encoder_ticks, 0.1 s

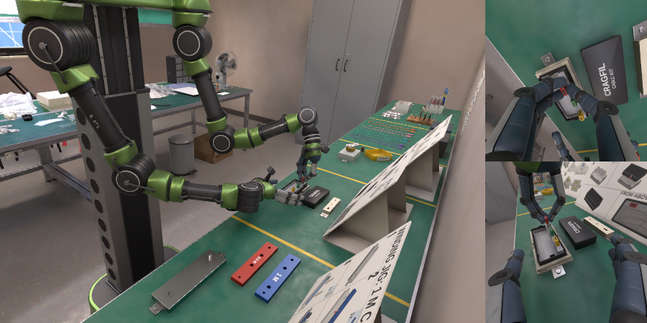R joints -34 17 71 77 -75 13, 498 273 60, 35 88 -31, 93 -37 0, 126, tips 0 -75 146, 12 74 147, -12 74 147. L joints 30 12 104 32 -98 130, 502 410 63, -10 0 -100, 86 -50 -8, 0, tips 0 8 145, 12 -8 146, -12 -9 147. Torso joints 591. Base. Camera 902 -555 596, -54 73 -43, 79 61 5
1663,2238,2851,2919,1190,2191,126,0,-75,146,12,74,147,-12,74,147,2395,2190,3230,2411,934,3529,0,0,8,145,12,-8,146,-12,-9,147,591,0,0,2048

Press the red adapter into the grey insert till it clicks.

1663,2238,2852,2919,1189,2191,126,0,-75,146,12,74,147,-12,74,147,2394,2191,3225,2410,933,3526,0,0,4,144,12,-6,145,-12,-3,145,591,0,0,2048
